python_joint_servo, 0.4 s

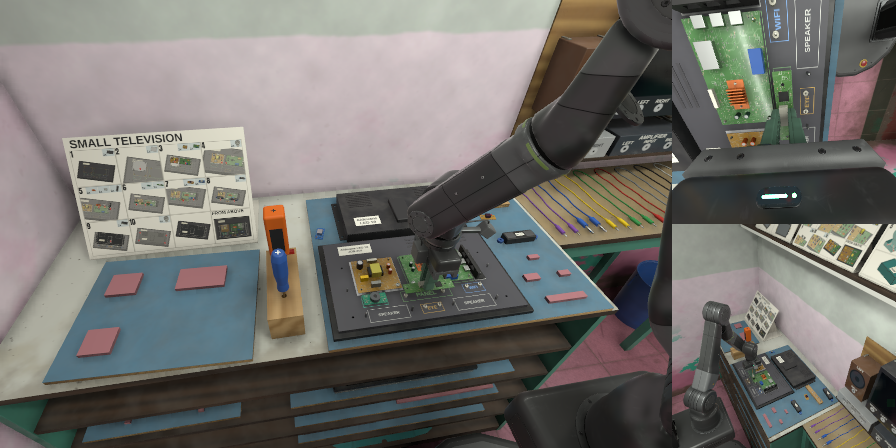R joints -38 39 107 0 34 127, 410 190 73, 0 0 -100, -100 0 0, 11. Torso joints 474. Base. Camera -12 459 637, 74 -12 -66, -16 -99 0
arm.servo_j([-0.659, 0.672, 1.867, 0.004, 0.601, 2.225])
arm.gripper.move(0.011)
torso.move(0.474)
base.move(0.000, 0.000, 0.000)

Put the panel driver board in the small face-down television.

arm.servo_j([-0.658, 0.701, 1.871, 0.004, 0.567, 2.224])
arm.gripper.move(0.000)
